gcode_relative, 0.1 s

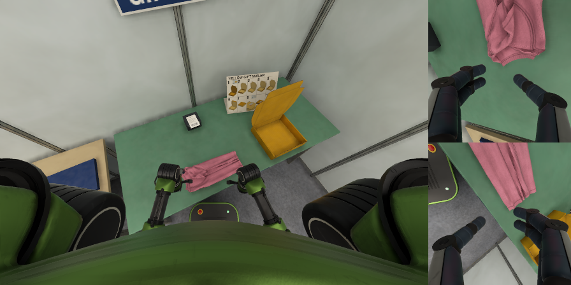R 297 -147 163, 44 0 -90, 90 -1 44, 45, tips 0 -32 146, 12 30 146, -12 30 146. L 303 193 162, 44 0 -90, -90 1 -44, 44, tips 0 31 145, 12 -30 146, -12 -30 147. Base. Head 0 62. Camera 94 1 993, 47 0 -88, 0 -100 0

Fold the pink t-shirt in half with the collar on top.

T1 G91 G1 X1.5 Y-1.4 Z-0.8 A0.5 B0.5 C-1.0 S44.7
T2 G91 G1 X3.5 Y-1.3 Z-0.1 A-0.5 B0.5 C1.1 S44.3
